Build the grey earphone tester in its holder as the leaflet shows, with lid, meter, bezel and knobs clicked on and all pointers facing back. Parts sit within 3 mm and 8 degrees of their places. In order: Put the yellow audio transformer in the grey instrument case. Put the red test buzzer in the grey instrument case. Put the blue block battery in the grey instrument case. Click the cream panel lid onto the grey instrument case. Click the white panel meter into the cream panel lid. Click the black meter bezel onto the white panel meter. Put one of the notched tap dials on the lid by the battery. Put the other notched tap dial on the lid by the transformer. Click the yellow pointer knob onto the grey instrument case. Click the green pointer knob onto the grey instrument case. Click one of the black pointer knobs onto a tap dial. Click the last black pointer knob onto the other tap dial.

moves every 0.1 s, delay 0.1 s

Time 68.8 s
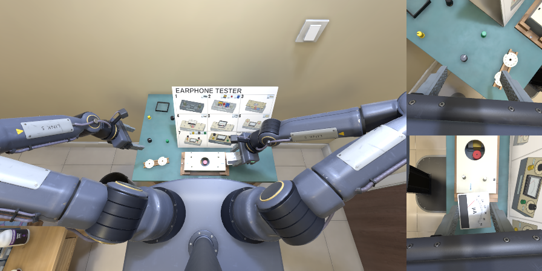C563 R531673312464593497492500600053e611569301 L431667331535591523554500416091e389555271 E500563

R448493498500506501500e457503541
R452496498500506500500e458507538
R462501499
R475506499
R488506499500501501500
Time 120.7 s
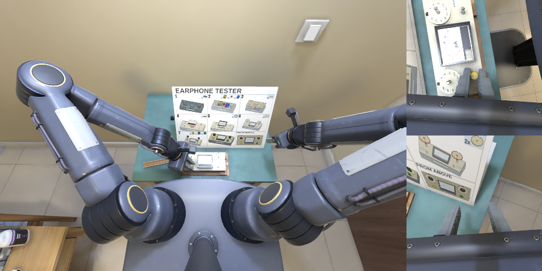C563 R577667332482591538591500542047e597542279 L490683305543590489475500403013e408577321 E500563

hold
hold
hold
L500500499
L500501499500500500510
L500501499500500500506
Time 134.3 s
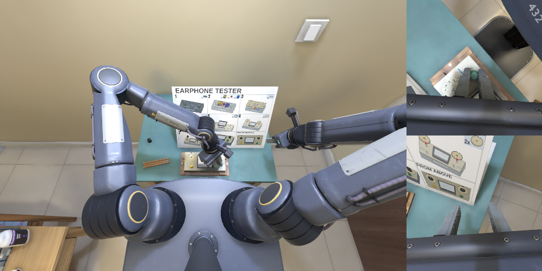C563 R577667332482591538591500542047e596542279 L518682305526592471427499431013e434594337 E500563

L499507500
L499508499501500500500
hold
hold
L499504499
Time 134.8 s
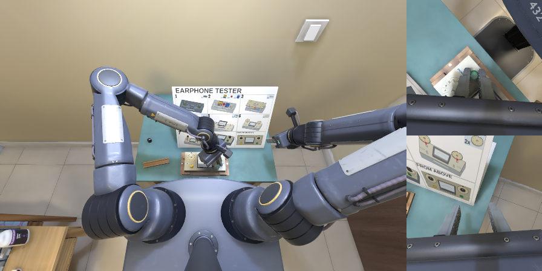C563 R577667332482591538591500542047e596542280 L518682305527592471427500431013e433595338 E500563

L499501499
L499499499
L499498499
hold
hold
L500498499
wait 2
L500499500
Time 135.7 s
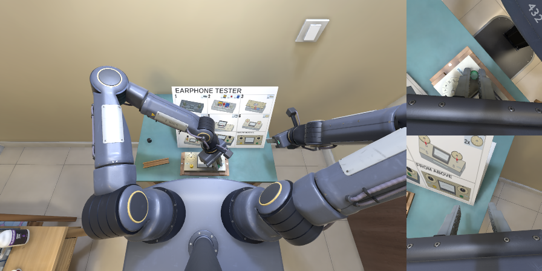C563 R577667332482591538591500542047e596542279 L518682305526592471427499431013e434595337 E500563

L500500500500500500510
L499500499500500500506
hold
hold
hold
hold
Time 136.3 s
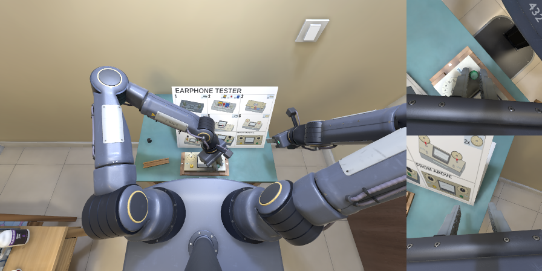C563 R577667332482591538591500542047e596542279 L518682305526592471427499431019e434595337 E500563

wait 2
L500489499
L499478500
L496472501500499500500
L490474503500496501506
L476481508501490502500
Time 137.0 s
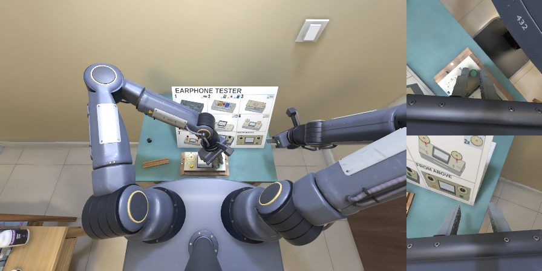C563 R577667332482591538591500542047e596542279 L518675305526592471428499431019e432591336 E500563

L463491514502484503512
L455496517502481503500
L454497517502480503516
L455497517501480503500
L456498517501480503504e462485469
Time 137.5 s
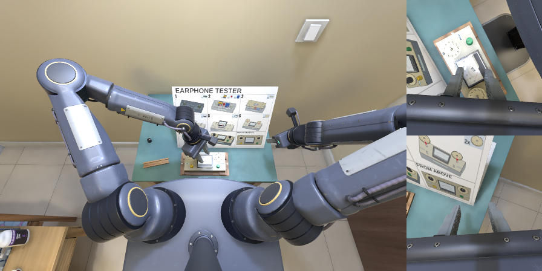C563 R577667332482591538591500542047e596542279 L500670312529594481448499414035e414579326 E500563

L455499518501480502500
L456501517502480501500
L456503517502480501500
L456504517501480501504
L456505517501480500500
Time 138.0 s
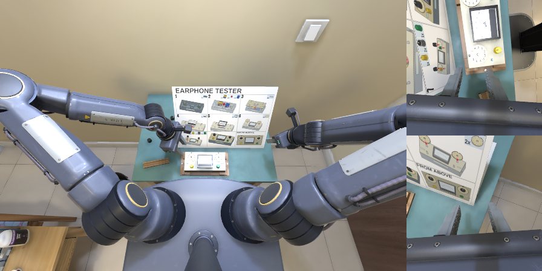C563 R577667332482591538591500542047e596542279 L478670321530595494482500402039e396572308 E500563

L456507517501480499500
L457509517502480499500
L457510517501480498500
L456511517501480498500
L458511516501481497500
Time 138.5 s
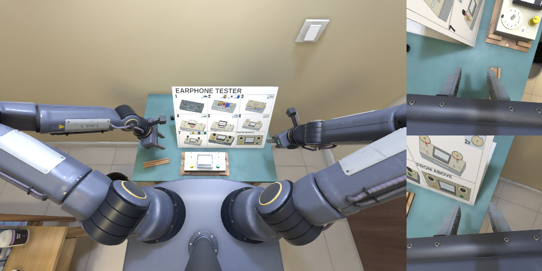C563 R577667332482591538591500542047e596542279 L455674331532595507518501402043e386570292 E500563

L457512516501481497500
L461511515501482497500
L467509513501485497500
L476506509501489498500
L488503505501494499500
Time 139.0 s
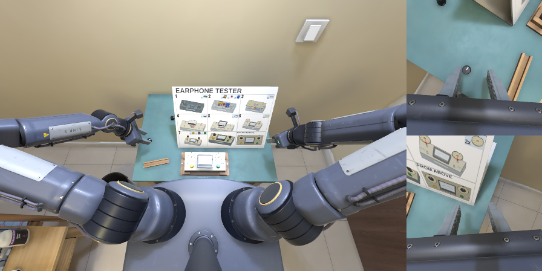C563 R577667332482591538591500542047e596542279 L435680339533593518548500412043e379574282 E500563

L496500501
hold
hold
hold
hold
hold
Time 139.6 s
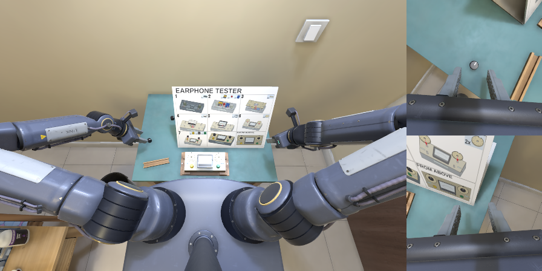C563 R577667332482591538591500542047e596542279 L432681340533592521552500415043e378575280 E500563

L501499499
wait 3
L504510501500500500496
L507521504
L507524504500499500500e499518519
L505519503500499500500e500515515
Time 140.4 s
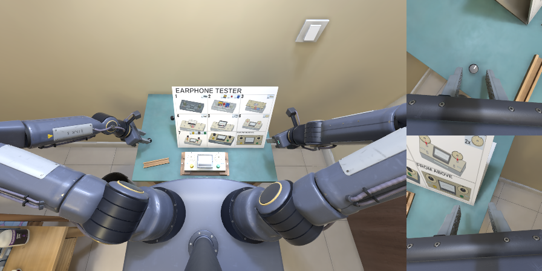C563 R577667332482591538591500542047e596542279 L434686341533592521552500415039e378578284 E500563

L504516501
L504513502
L502508501
hold
hold
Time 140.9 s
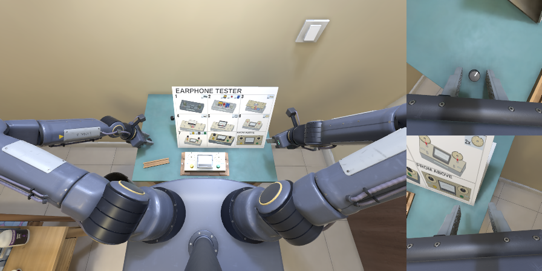C563 R577667332482591538591500542047e597542279 L435693342533592521553500415039e378583290 E500563

L500499499500500500460
hold
hold
hold
hold
hold
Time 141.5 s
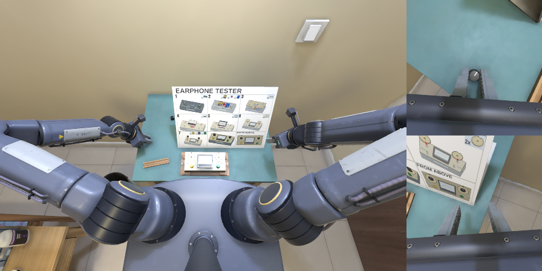C563 R577667332482591538591500542047e597542279 L435693342533592521553500415018e378583290 E500563

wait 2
L500486499
L501472499500499500500
L505461497499496501500
L511460494498492501500
L517469492497487502500
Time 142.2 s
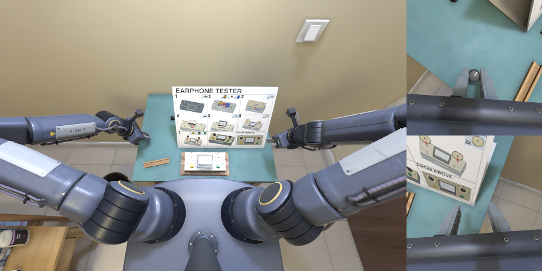C563 R577667332482591538591500542047e597542279 L436682342531593521556500417018e380576286 E500563

L520481489496483502500
L522489489497481502500
L522491489497480502500
L522491488497480502500
L522491488498480502500e524486512
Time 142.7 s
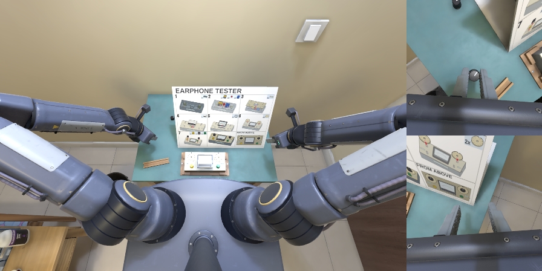C563 R577667332482591538591500541047e596542279 L447673337521595524579498438018e395557291 E500563

L522493488498480502500
L522494488499479502500
L522495489499479501500
L523496488500479501500
L522497488500480501500
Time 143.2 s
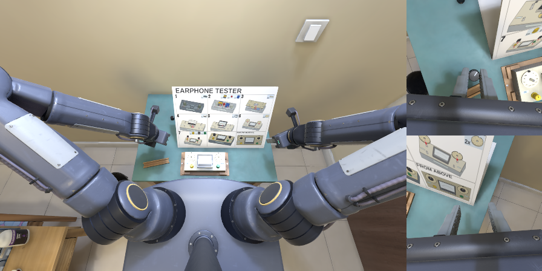C563 R577667332482591538591500541047e596542279 L458670331509596527595500470018e405553298 E500563

L522498488501480501500
L522500489501480501500
L523501489502480501500e524516532
L523501488502480501500
L523502488503480501500
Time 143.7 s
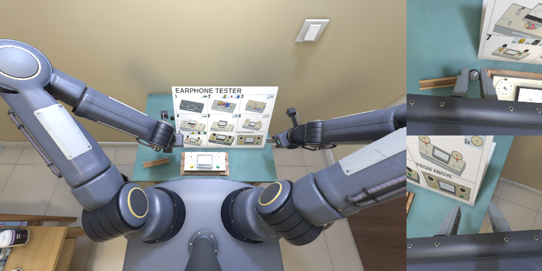C563 R577667332482591538591500541047e596542279 L470670326497595530600502504018e414558312 E500563

L523503488503480501500
L523503488504480500500
L523504488504480500500
L523505488504482500500
L521508489504485500500
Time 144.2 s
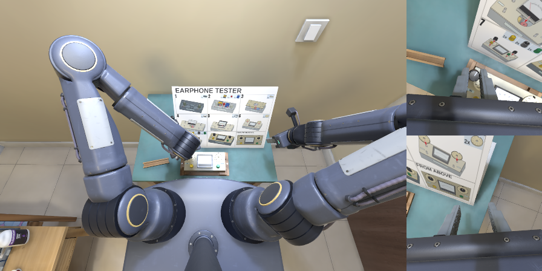C563 R577667332482591538591500541047e596542279 L481671320485593533592501539018e434565326 E500563

L516509491503490500500e533517513
L509506494e518512507
Le506505502
L500500499500500500500
hold
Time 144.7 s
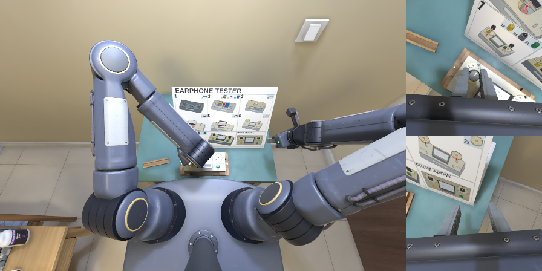C563 R577667332482591538591500542047e596542279 L487674317481592534587500549018e448572331 E500563

L499501499
L499506499500499500500
L498511499
L499509500
L499505500
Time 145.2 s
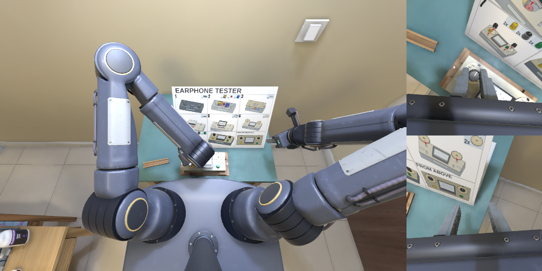C563 R577667332482591538591500542047e596542279 L487678317480592533586501550018e449574332 E500563

hold
L499501499
hold
L499501499
L500501499
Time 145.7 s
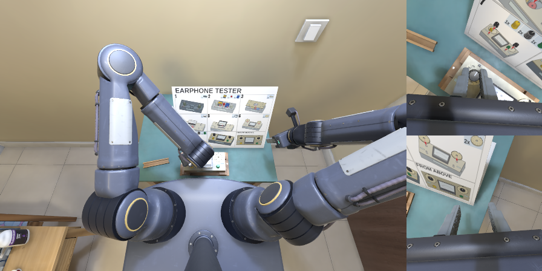C563 R577667332482591538591500542047e596542279 L487679317480592533586500550018e450575333 E500563

L500501499
hold
hold
L500502499
L500503499
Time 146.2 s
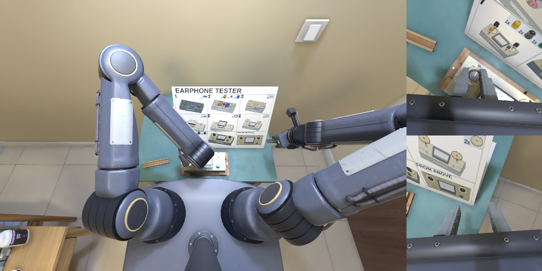C563 R577667332482591538591500542047e596542279 L487679317480592534586501550018e450575333 E500563

L500504499
L500504499
L500504499
L500504499
L500504499
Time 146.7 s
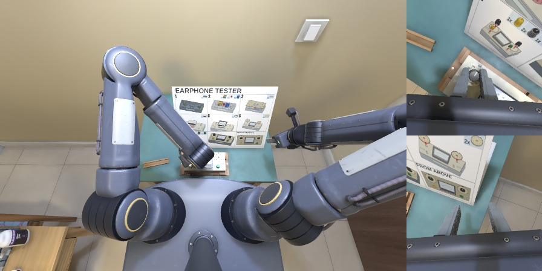C563 R577667332482591538591500542047e596542279 L487681317480592534586501550018e451577334 E500563

L500506499
L500507499
L500508499
hold
L500508499499500499500
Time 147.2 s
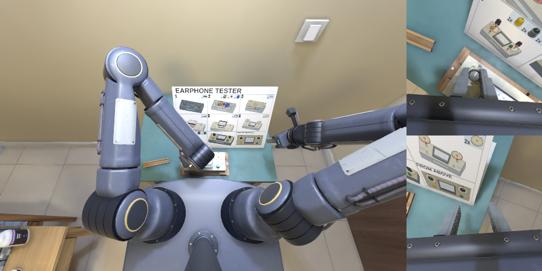C563 R577667332482591538591500542047e596542280 L487682318479592534586500550018e452578334 E500563

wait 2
L500504499
L500500499
L500499499
L500498499
L500497499
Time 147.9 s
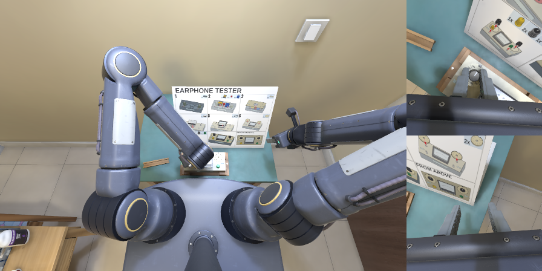C563 R577667332482591538591500541047e596542279 L487681317480592534586500550018e452577334 E500563

hold
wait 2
L500500499
L500501499500500499510
L500500499500500499506
hold
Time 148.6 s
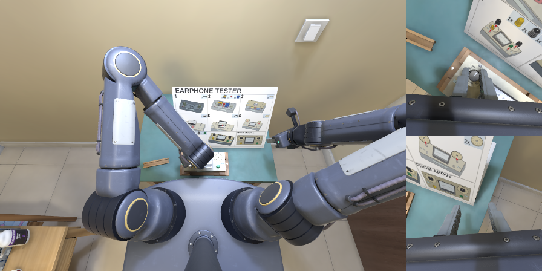C563 R577667332482591538591500542047e596542279 L487682317480592534586500550018e451577334 E500563

hold
L499500499
hold
hold
hold
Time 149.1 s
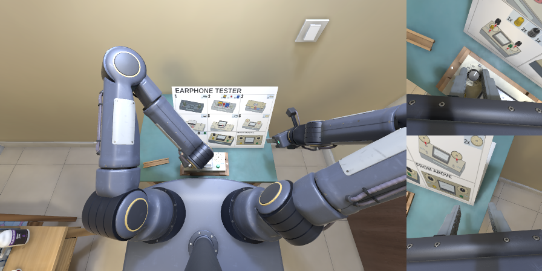C563 R577667332482591538591500542047e596542279 L487682317481592533586500550024e451577334 E500563

hold
hold
hold
L498500499
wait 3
L499490499e495495497
L499481499
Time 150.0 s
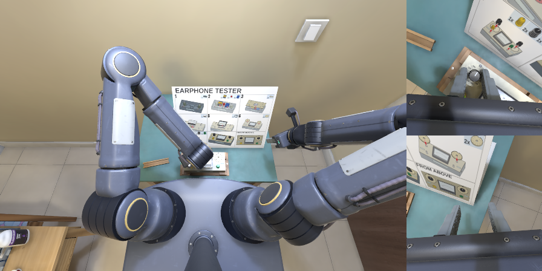C563 R577667332482591538591500542047e596542279 L487681317480592533586500550024e451577334 E500563

L496475499500502500500
L491475498499504500505
L480482498497510500500
L470492499496515500509
L464497499495518500500e447487479
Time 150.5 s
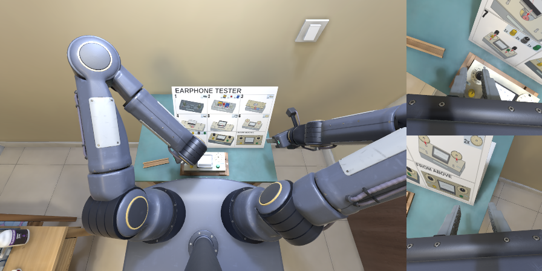C563 R577667332482591538591500542047e596542279 L481671317484593533591501542024e441567328 E500563

L463497498495519499513e444487472
L464497498496519499500
L465497499496519499503
L470499503497519499500
L473499506498519499500
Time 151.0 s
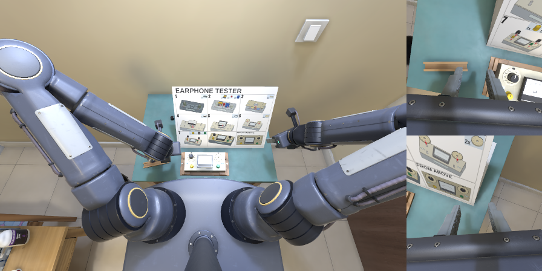C563 R577667332482591538591500542047e596542279 L464670317495596529600502509040e415559313 E500563

L477500510498519499500
L480501514498520499503
L485502517499520499500
L488503521499520498500
L493504525500520498500e495501496
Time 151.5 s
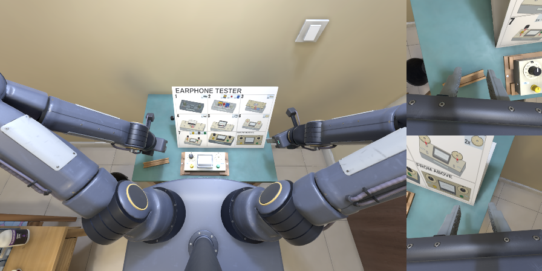C563 R577667332482591538591500542047e596542279 L454671324507596525597500475043e405551296 E500563

L496505528500520498500e495507504
L500506531501520498500
L503507534501520498500
L504507534502519498500
L504507534502519497500
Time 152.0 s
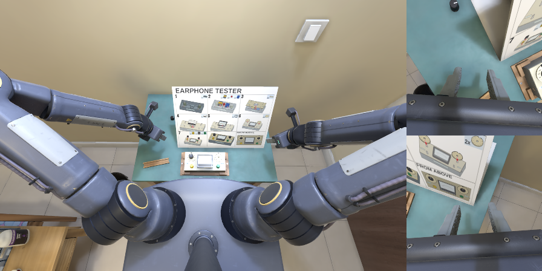C563 R577667332482591538591500542047e596542279 L453674340519596521582496443043e402555299 E500563

L504507535503520497500
L505507535503520497500
L505507536504520497500
L505507535504519497500
L504507535505519497500
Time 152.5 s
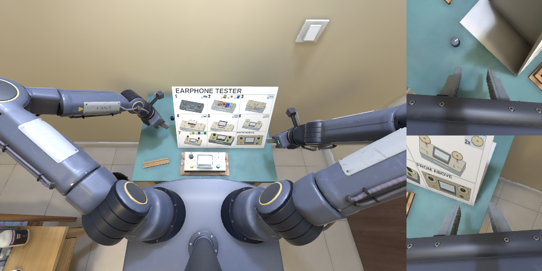C563 R577667332482591538591500542047e596542279 L455678358531594517558496419043e393573305 E500563

L504506533505518497500
L503505528505516497500
L503504521504512497500
L502502511
hold
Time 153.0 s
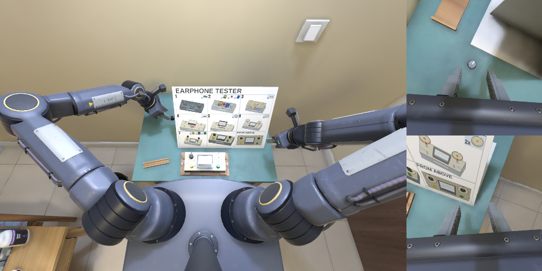C563 R577667332482591538591500542047e596542279 L457681373540591514534499406043e389591310 E500563

hold
hold
hold
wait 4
L504509501500500500497
L507519503500500500496
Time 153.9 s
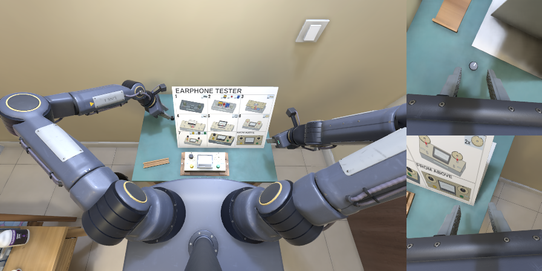C563 R577667332482591538591500542047e596542279 L457681373540591514534500406043e389592311 E500563

L508523503
L506519502
L505516501
L504514501
L502508500
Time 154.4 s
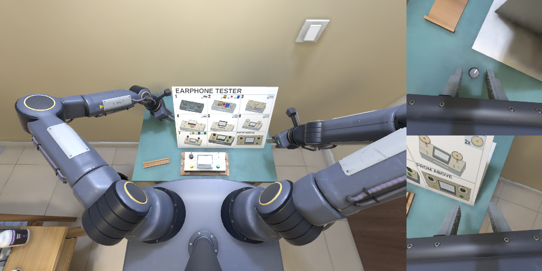C563 R577667332482591538591500542047e596542279 L460691375540591514534500406039e392598315 E500563

hold
hold
L501499499500500500461
hold
hold
hold
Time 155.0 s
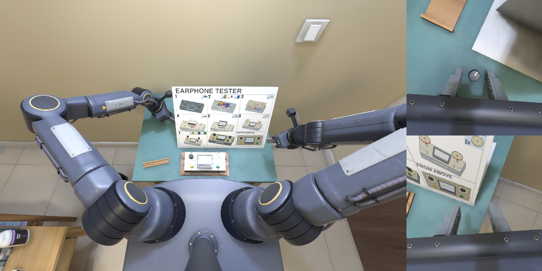C563 R577667332482591538591500542047e596542279 L461693375540591514534500406039e393600316 E500563

hold
hold
hold
hold
L500487499
L499473499
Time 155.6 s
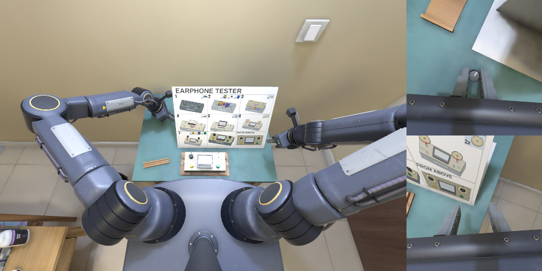C563 R577667332482591538591500542047e596542279 L461693375540591514534500406018e393600316 E500563

L499458499500498501500
L499450499499496501500
L500445499498492502500
L499445499497488502500
L499444499497486503500
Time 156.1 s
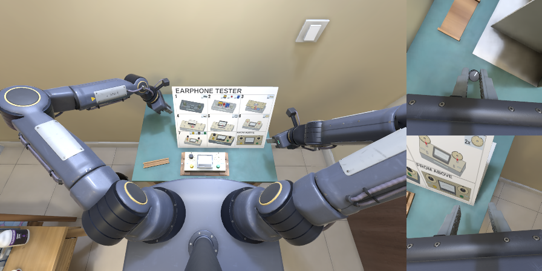C563 R577667332482591538591500542047e596542279 L461672375537591516540499408018e393585312 E500563

L499443498496485503500
L499443498497484503500
L499445499497484502500
L499445498497484502500
L500446497498484503500
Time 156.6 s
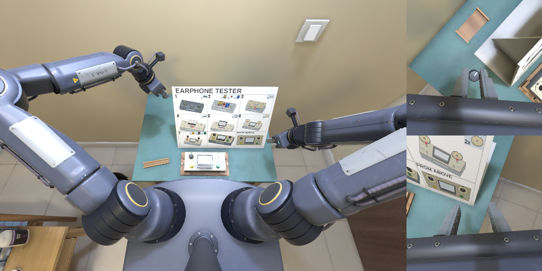C563 R577667332482591538591500542047e596542279 L460644374528594519563497423018e398564304 E500563

L503453494498483503500
L508461490498482503500
L512474485499481502500
L517487481500481502500
L522503476500481502500
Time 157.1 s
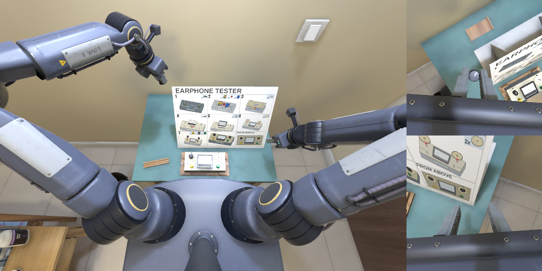C563 R577667332482591538591500542047e596542279 L463622371517596523584498446018e407549295 E500563

L527514472500482502500
L530524470500482502500
L530530469501483502500
L531533469501483501500
L530532470502484500500
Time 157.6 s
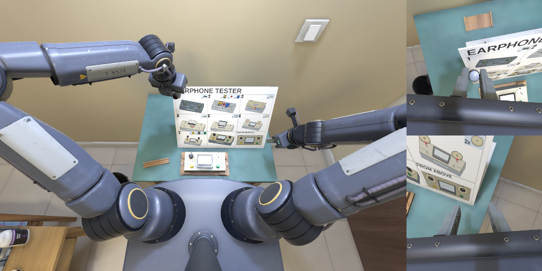C563 R577667332482591538591500542047e596542279 L477630357505596527597502476018e417543296 E500563

L531533469502484500500
L531533468502484501500
L530532469502484501500
L530533469503483500500
L531533469504483500500e552514525
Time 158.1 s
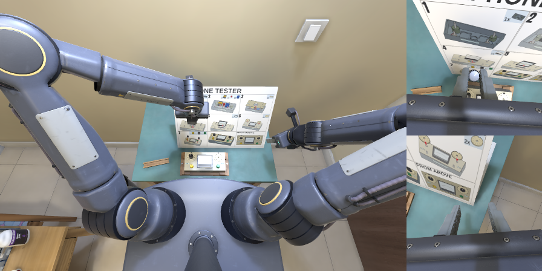C563 R577667332482591538591500541047e596542279 L492647342495595531600504504018e435544307 E500563

L530532469504484500500
L531533468504484500500
L530532470504484500500
L529531470504484500500
L526528472505485499500
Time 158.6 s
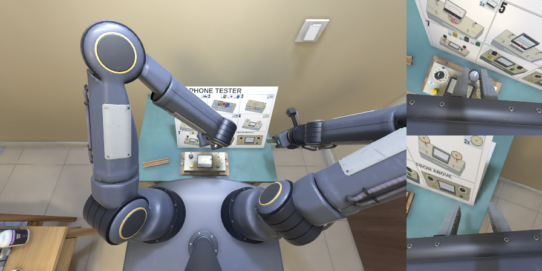C563 R577667332482591538591500541047e596542279 L508664327485593534595503532018e465553316 E500563

L520521478504488499500
L514515484503491499500
L506507492
hold
L499499499500500500500
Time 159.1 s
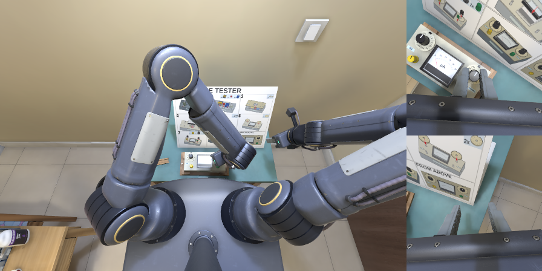C563 R576667332482591538591500541047e595542279 L518674317479591537587500549018e485561316 E500563

hold
L500501499
L500506499
L499511500
L499509500
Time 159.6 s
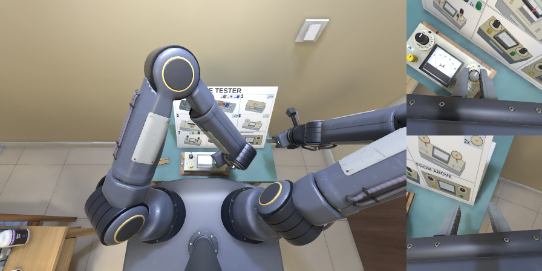C563 R576667332482591538591500542047e595542279 L518675317479591537587500549018e485561316 E500563

L499505500
hold
L499501499500499500500
hold
L499501499
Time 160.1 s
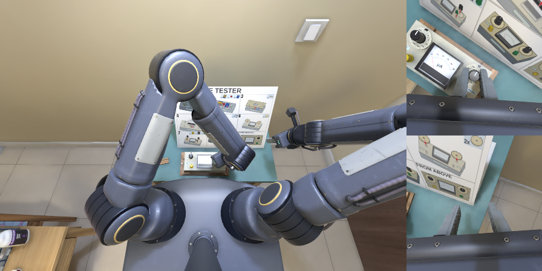C563 R576667332482591538591500542047e596542279 L518678317479591536587500550018e487563316 E500563

hold
L499501499
hold
hold
hold
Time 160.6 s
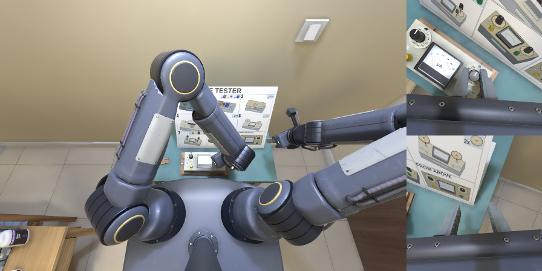C563 R576667332482591538591500542047e595542279 L518679317479591536587500550018e487564317 E500563

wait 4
L499501499
L499503499
L499504499
L499504499
L499504499
L499504499
